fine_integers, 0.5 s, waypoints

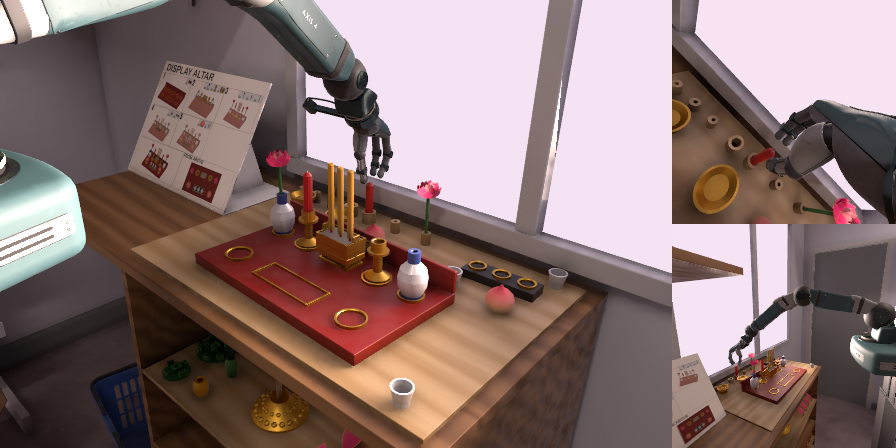R 799 -90 117, 0 0 -100, 99 -15 0, 31, tips 15 24 125, 24 69 126, 6 70 126. Base. Camera -196 -553 509, 80 43 -42, 48 -88 1
79874,-9043,11717,-23758,-20489,-18,3090,1498,2371,12451,2392,6933,12566,629,6989,12560,0,0,0

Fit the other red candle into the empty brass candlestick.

79903,-9091,8223,-23760,-20495,-31,2279,1498,2871,12401,2392,6583,12516,626,6637,12475,-2,0,2
